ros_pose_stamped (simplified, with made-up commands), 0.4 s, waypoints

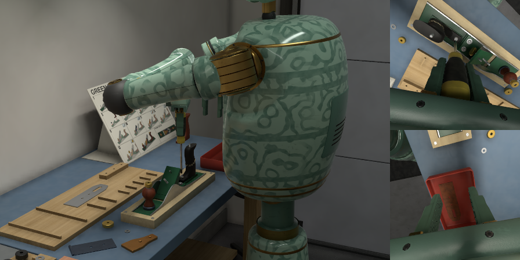R 338 -207 1092, 1 1 -100, 100 -1 1, 42. L 354 -5 1085, 2 0 -100, -36 93 -1, 29. Base. Camera -441 1504 1616, 42 -86 -30, -90 -44 0
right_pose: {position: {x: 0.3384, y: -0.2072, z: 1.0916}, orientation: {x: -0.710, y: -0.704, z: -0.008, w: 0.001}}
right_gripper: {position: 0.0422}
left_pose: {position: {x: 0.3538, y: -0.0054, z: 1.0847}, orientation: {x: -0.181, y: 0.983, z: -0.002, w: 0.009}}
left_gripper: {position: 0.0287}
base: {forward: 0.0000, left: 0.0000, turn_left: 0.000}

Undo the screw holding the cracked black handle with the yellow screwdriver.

right_pose: {position: {x: 0.3388, y: -0.2079, z: 1.0916}, orientation: {x: -0.710, y: -0.704, z: -0.013, w: 0.006}}
left_pose: {position: {x: 0.3516, y: -0.0057, z: 1.0836}, orientation: {x: 0.294, y: 0.956, z: -0.008, w: 0.011}}
left_gripper: {position: 0.0189}
base: {forward: 0.0000, left: 0.0004, turn_left: 0.000}
